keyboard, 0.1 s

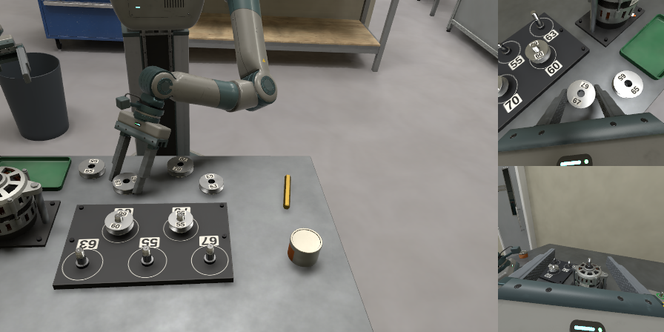R -514 461 792, 47 7 -88, -88 12 -46, 128. L -249 699 770, -27 85 -46, -86 0 50, 67. Camera 718, 5 63 78, 100 -8 0

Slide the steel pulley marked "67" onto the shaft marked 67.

L> d1 x10
